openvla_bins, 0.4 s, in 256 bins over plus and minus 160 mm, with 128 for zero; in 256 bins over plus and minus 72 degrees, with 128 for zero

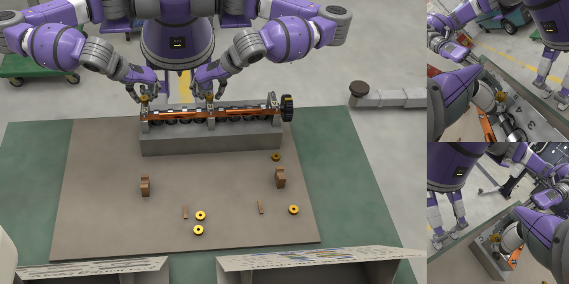R -198 -127 1223, -2 65 76, 90 -33 30, 19, tips 15 31 124, 24 65 126, 6 64 126, -10 42 57. L -10 -136 1234, 0 66 76, 98 14 -12, 28, tips 15 -25 124, 24 -68 126, 6 -69 125, -10 -41 66. Base. Camera 1001, 1 -65 -76

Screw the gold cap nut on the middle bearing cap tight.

128 128 128 127 169 176 55 127 121 130 129 132 129 128 133 130 128 127 129 128 127 128 129 87 81 50 128 124 128 127 132 128 128 132 129 128 128 128 128 128 128
